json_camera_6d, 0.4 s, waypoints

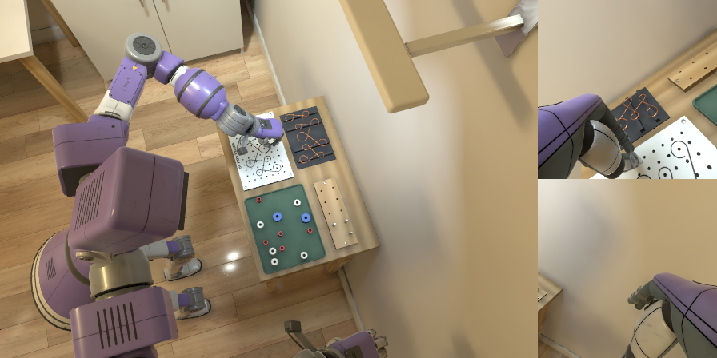R 156 332 833, 0 33 94, 96 -26 9, 96, tips 15 -12 123, 21 106 124, 4 106 125, -13 107 122. L 7 -111 1321, 1 33 95, -96 27 -8, 0, tips 15 -39 124, 16 -56 125, 6 -45 63, -10 -43 56. Base. Camera 1298, 0 -33 -94
{"right": {"position": [0.156, 0.332, 0.833], "rotation": [-0.273, -0.909, 0.315, 0.962, -0.258, 0.090], "gripper": 0.096, "thumb": [0.015, -0.012, 0.123], "index": [0.021, 0.106, 0.124], "middle": [0.004, 0.106, 0.125], "ring": [-0.013, 0.107, 0.122]}, "left": {"position": [0.007, -0.111, 1.321], "rotation": [0.282, 0.907, -0.314, -0.959, 0.269, -0.085], "gripper": 0.000, "thumb": [0.015, -0.039, 0.124], "index": [0.016, -0.056, 0.125], "middle": [0.006, -0.045, 0.063], "ring": [-0.010, -0.043, 0.056]}, "base": [0.000, 0.000, 0.000]}

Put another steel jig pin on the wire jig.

{"right": {"position": [0.156, 0.332, 0.833], "rotation": [-0.273, -0.909, 0.316, 0.962, -0.257, 0.091], "gripper": 0.096, "thumb": [0.015, -0.012, 0.123], "index": [0.021, 0.106, 0.124], "middle": [0.004, 0.106, 0.125], "ring": [-0.013, 0.107, 0.122]}, "left": {"position": [-0.014, -0.119, 1.356], "rotation": [0.282, 0.907, -0.313, -0.959, 0.266, -0.093], "gripper": 0.000, "thumb": [0.016, -0.049, 0.120], "index": [0.018, -0.046, 0.121], "middle": [0.006, -0.045, 0.063], "ring": [-0.010, -0.042, 0.056]}, "base": [0.000, 0.000, 0.000]}
